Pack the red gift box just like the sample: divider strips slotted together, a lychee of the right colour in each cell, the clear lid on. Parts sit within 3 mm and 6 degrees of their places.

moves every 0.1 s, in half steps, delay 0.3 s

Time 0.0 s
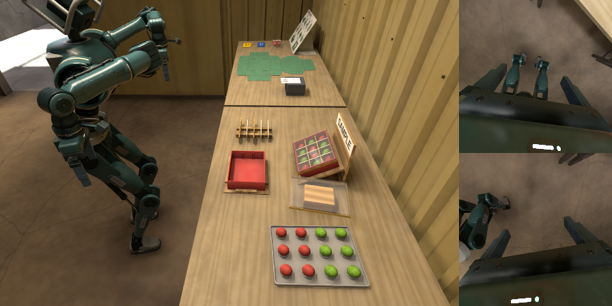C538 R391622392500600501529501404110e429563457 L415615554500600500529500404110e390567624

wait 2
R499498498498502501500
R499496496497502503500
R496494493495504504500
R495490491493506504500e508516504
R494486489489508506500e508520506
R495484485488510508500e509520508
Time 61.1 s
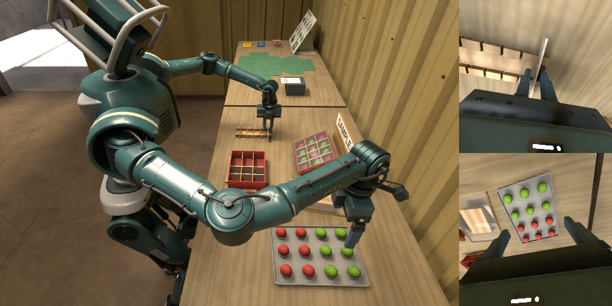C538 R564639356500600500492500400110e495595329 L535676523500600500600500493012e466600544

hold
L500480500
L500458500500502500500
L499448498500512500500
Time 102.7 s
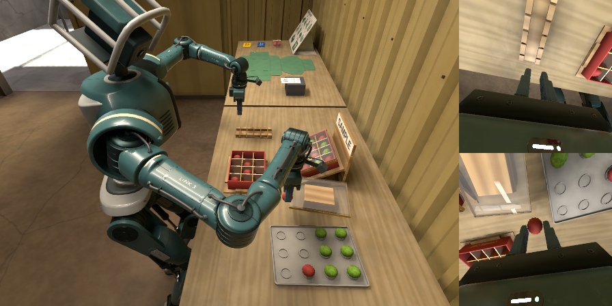C538 R536657404500600500493500400032e500607341 L501650522500600500493500400020e438588562

R474500603
R474500603
R474500603499500498500
R474500603
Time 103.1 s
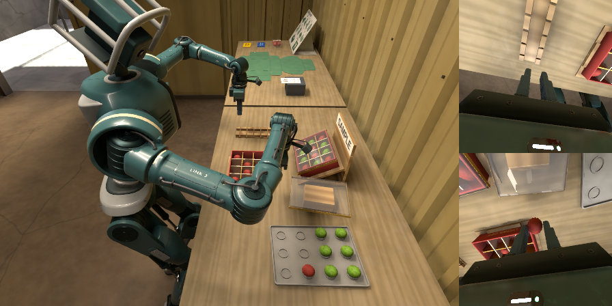C538 R530658426499600500493500400032e507608358 L501650522500600500493500400020e438588562

R474500603
R474504601
R474510596
R481528571e487506565
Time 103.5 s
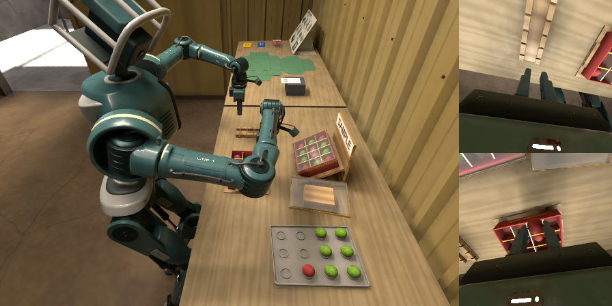C538 R525658449500600499493499400032e508609379 L501650522500600500493500400020e438588562

R490544541e488514535
R497548516e492518513
R499540504
R500522500
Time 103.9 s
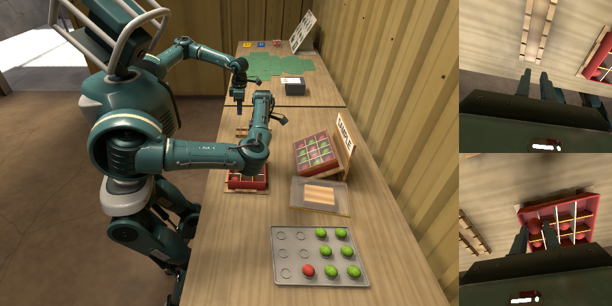C538 R520662466500600499492499400032e506611394 L501650522500600500493500400020e438588562

hold
hold
R500500500500500500510
R500500500
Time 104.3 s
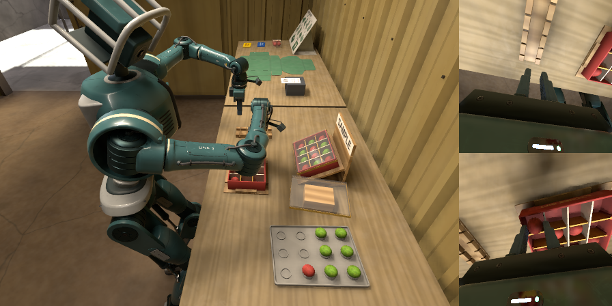C538 R520669467500600500493500400032e505613394 L501650522500600500493500400020e438588562

hold
hold
R500496500
R501478497
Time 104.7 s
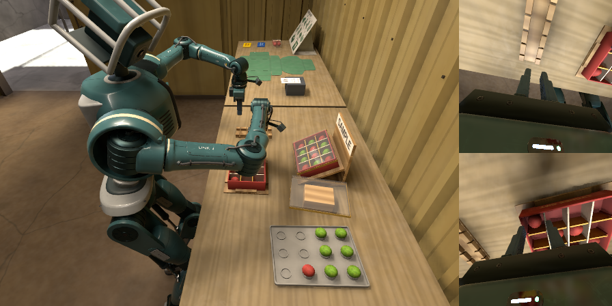C538 R520669467500600500493500400042e505613394 L501650522500600500493500400020e438588562

R501460491
R507452464
R516456432
R521472409
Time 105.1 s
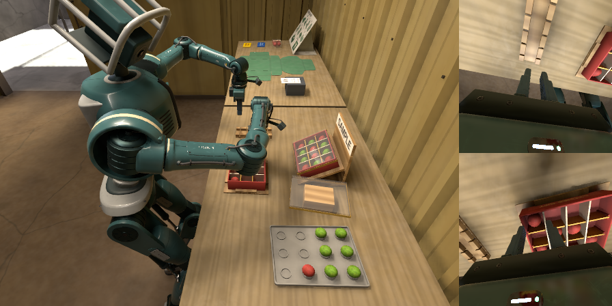C538 R520664467500600500493500400042e506611393 L501650522500600500493500400020e438588562

R522490398
R521500396e500496401
R521500396500500500503
R523500396
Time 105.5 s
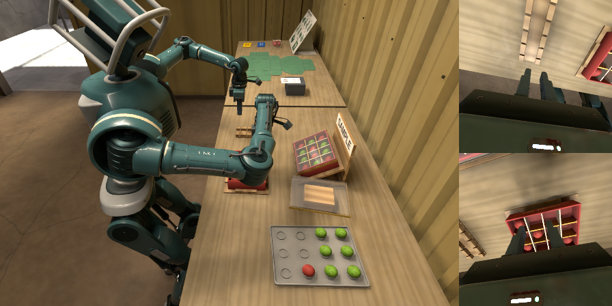C538 R524658449500600500492500400042e508610376 L501650522500600499493499400020e438588562

R523502396
R523502396499500503500
R523500396
R523500396
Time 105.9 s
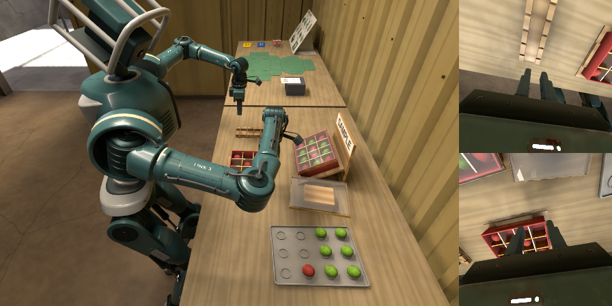C538 R529658426501600500493501400045e506609355 L501650522500600499493499400020e438588562

R523500396e465484423
R523500394e462482428
R523500396e460484435
R521500396
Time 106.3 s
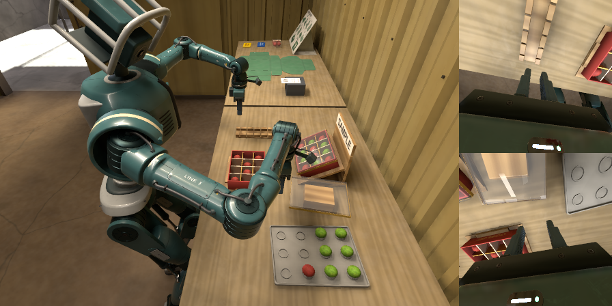C538 R534658404500600500493500400045e499607338 L501650522500600499493499400020e438588562

R523500396500500500503
R523500396
R523500396
R521500396
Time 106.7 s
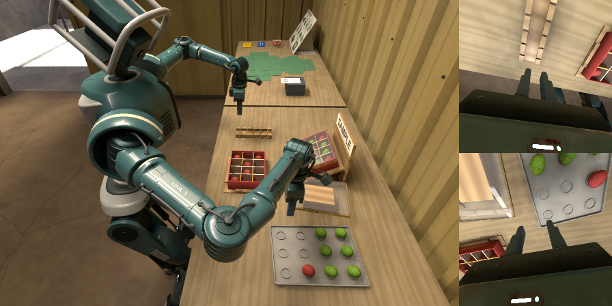C538 R539658381500600500493500400048e490604324 L501650522500600499493499400020e438588562

R522504398
R520522405500502500500
R518540419
R511550448
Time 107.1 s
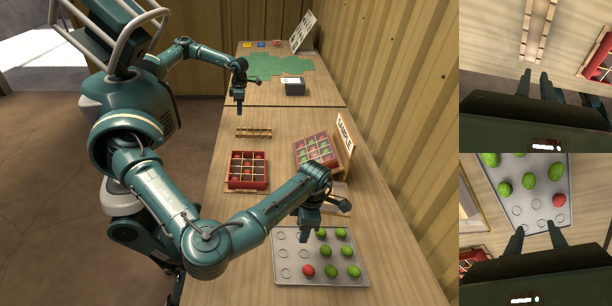C538 R544658359500600500493500400048e482603316 L501650522500600500493499400020e438588562

R504546480
R501528496
R500510500
hold
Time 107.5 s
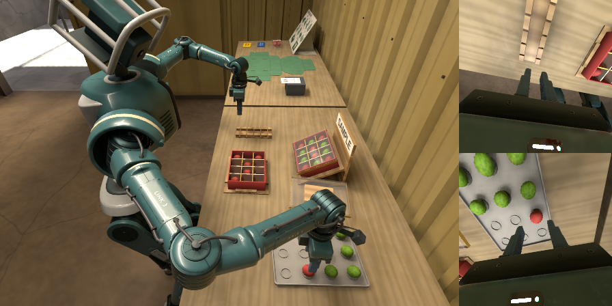C538 R546667347500600500492500400048e479605315 L501650522500600500493500400020e438588562

hold
R500514500
R500530500e503504503
R500536500e506504504
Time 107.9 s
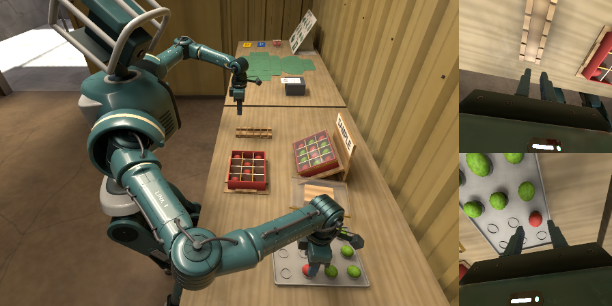C538 R546669347500600500492500400048e479605315 L501650522500600500493500400020e438588562

R501530502
R500518500
hold
hold
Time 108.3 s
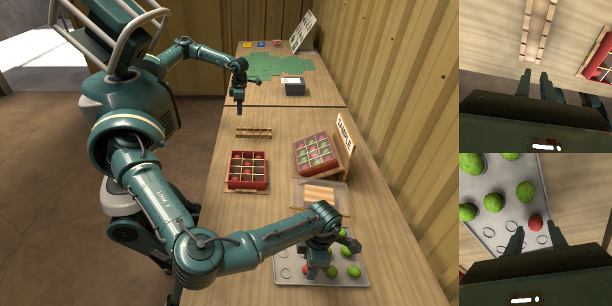C538 R546675347500600500492500400048e480606316 L501650522500600500493500400020e438588562

R500500500500500500482
hold
hold
hold
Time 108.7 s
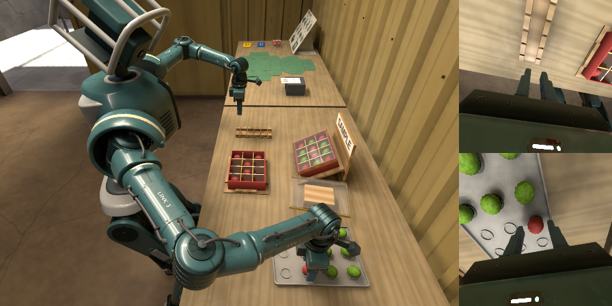C538 R546676347500600500492500400045e480606316 L501650522500600500493500400020e438588562

hold
hold
R500478500
R499454503
R496428514
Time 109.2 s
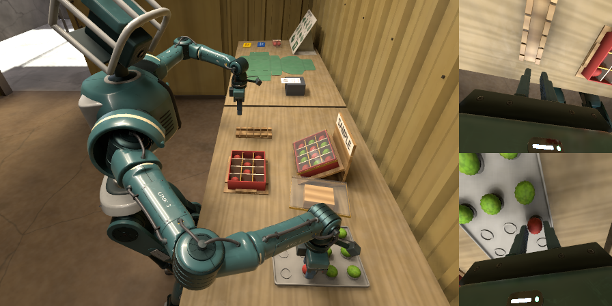C538 R546676347500600500492500400032e480606316 L501650522500600500493500400020e438588562

R490418535
R480436563
R471464587
R467486601
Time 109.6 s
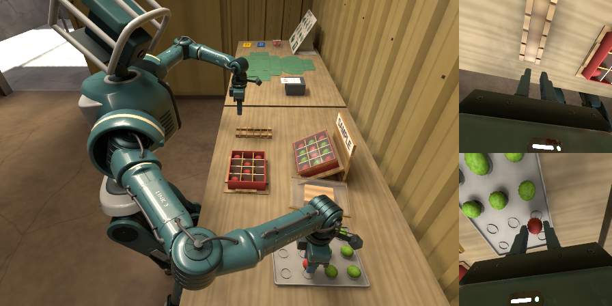C538 R545665349501600500492500400032e479603315 L501650522500600500493500400020e438588562

R467496605e533506529
R465500606e536506535
R465500606e538510540
R463502606e540514546
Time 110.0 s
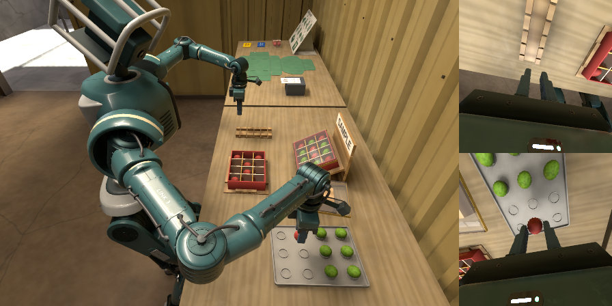C538 R539658368501600500492500400032e484603319 L501650522500600500493500400020e438588562

R464500604500498500500
R467500605
R467500605
R465500606
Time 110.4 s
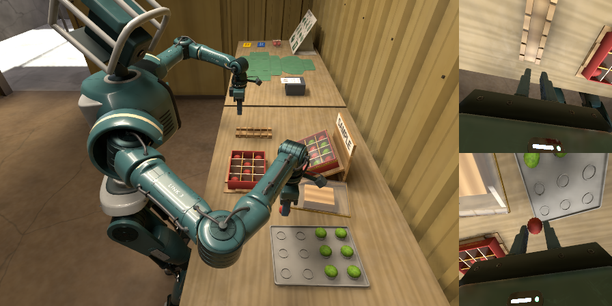C538 R531658391500600500492500400032e493606329 L501650522500600500493500400020e438588562

R464500604
R465502606e536506585
R467508601
R476526575
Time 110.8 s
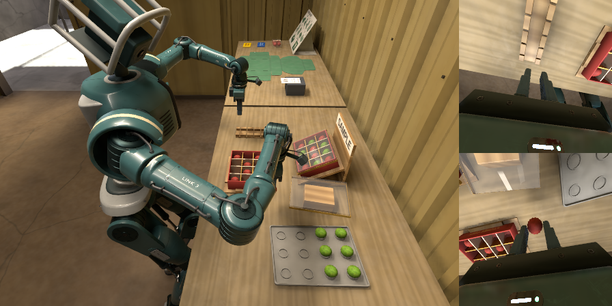C538 R524658413500600500493500400032e502610345 L501650522500600500493500400020e438588562

R483546545
R492550521
R498542507
R501522502
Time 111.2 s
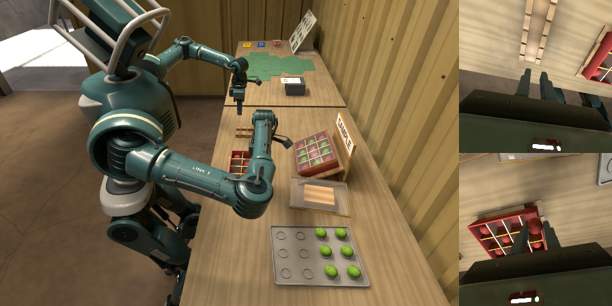C538 R518662432500600500492500400032e506613359 L501650522500600500493500400020e438588562

R500508500
hold
hold
R499498498500500500510
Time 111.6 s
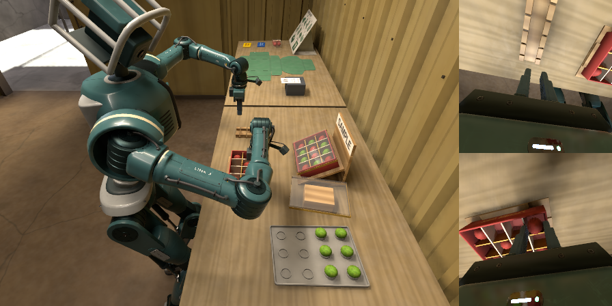C538 R517669434500600500492500400032e505616360 L501650522500600500493500400020e438588562

hold
R500500500
hold
R500496500
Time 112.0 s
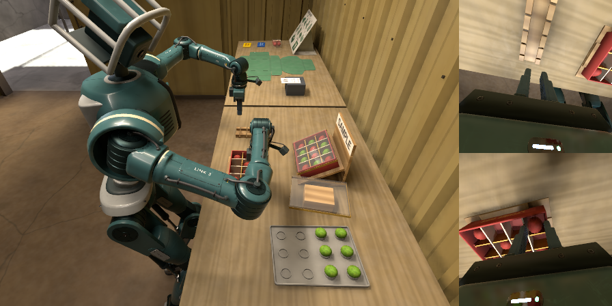C538 R517669434500600500493500400042e505616360 L501650522500600500493500400020e438588562

R500480500
R505462496
R522450476
R537448452
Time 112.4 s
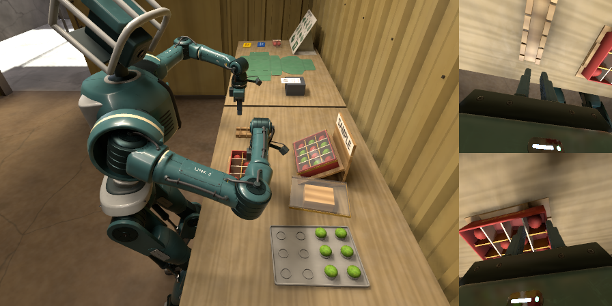C538 R517667434500600500493500400042e505615360 L501650522500600500493500400020e438588562

R554466432
R562486423500500500503
R565498420e485480448
R565500420
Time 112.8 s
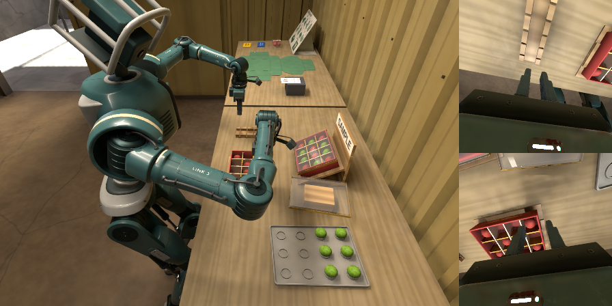C538 R524658425500600500493500400042e505610353 L501650522500600500493500400020e438588562

R564500418
R565500420
R565500420
R565500420500500500503
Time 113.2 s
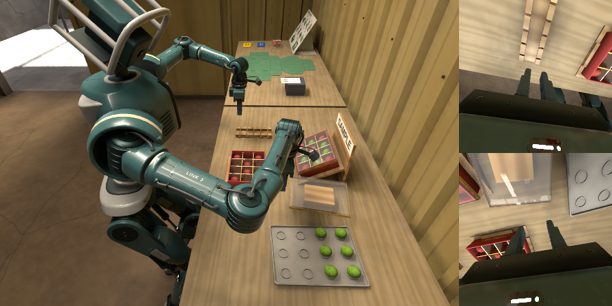C538 R538657407500600500493500400045e501607342 L501650522500600500493500400020e438588562

R566500418
R563504421
R557524429
R547544443
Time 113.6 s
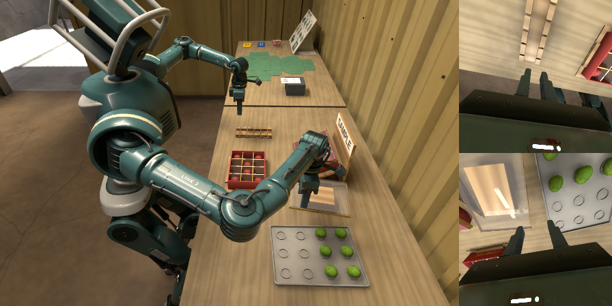C538 R552657390500600500493500400048e499605337 L501650522500600500493500400020e438588562

R527554466
R511548488e499510504
R501528497
R500508500
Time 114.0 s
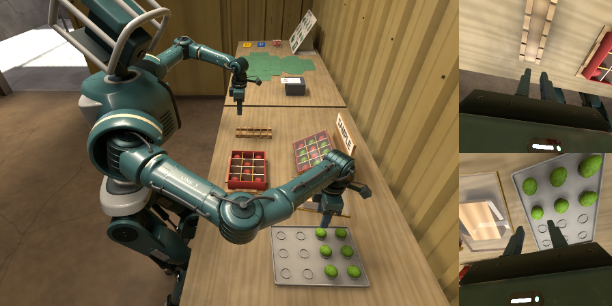C538 R562665378500600500493500400048e499607338 L501650522500600500493500400020e438588562

hold
hold
R500514500
R501530502
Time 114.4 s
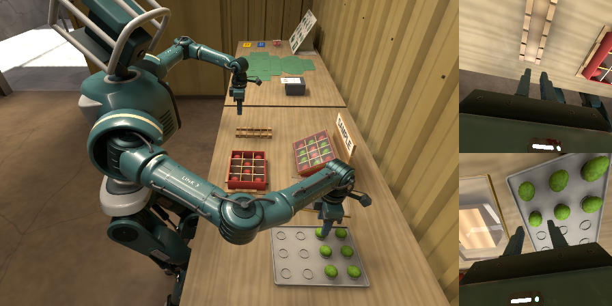C538 R562669377500600500493500400048e499608338 L501650522500600500493500400020e438588562

R501536502
R500532500
R498520501
hold
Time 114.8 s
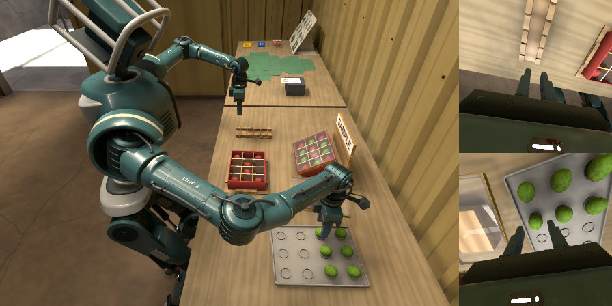C538 R563674378500600500493500400048e499610339 L501650522500600500493500400020e438588562

hold
R500500500500502500482
hold
hold
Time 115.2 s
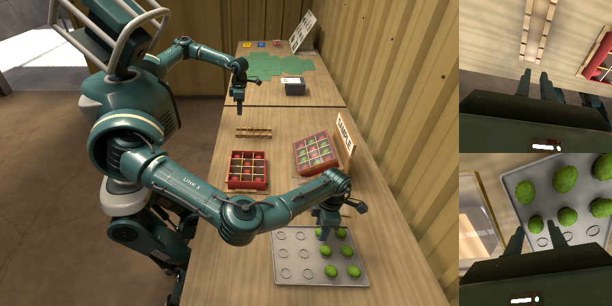C538 R562676378500600500493500400048e499611339 L501650522500600500493500400020e438588562

hold
hold
hold
R500478500
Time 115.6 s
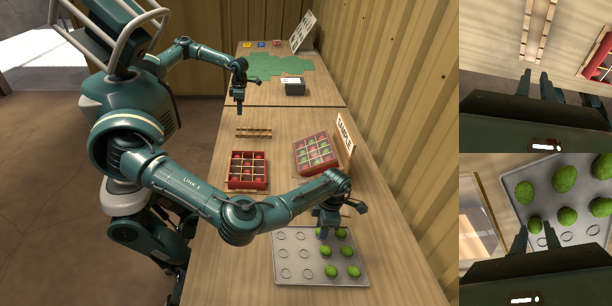C538 R562676378500600500492500400032e499611339 L501650522500600500493500400020e438588562

R499452503
R491424511
R479416526
R459434549
R441464571e502488499
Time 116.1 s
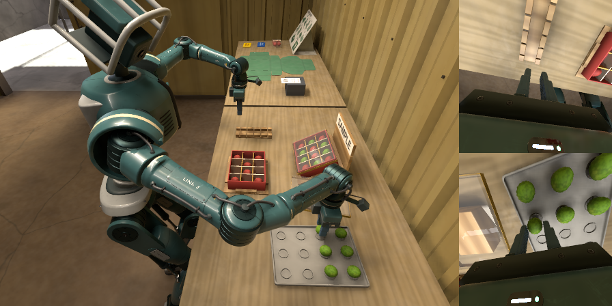C538 R562670378500600500492500400032e499608338 L501650522500600500493500400020e438588562

R432486583
R429496586
R428502588
R429500588
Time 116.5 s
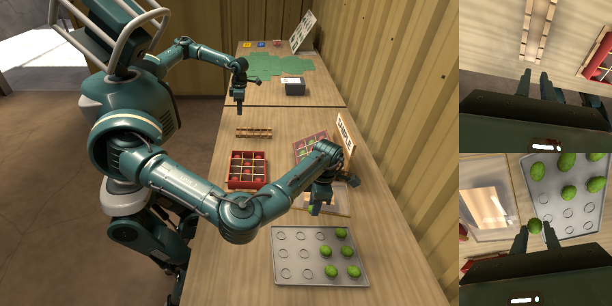C538 R552657390501600500492500400032e499605337 L501650522500600500493500400020e438588562

R428500588500498500500
R427500587e518506544
R429502588e521504552
R429500588
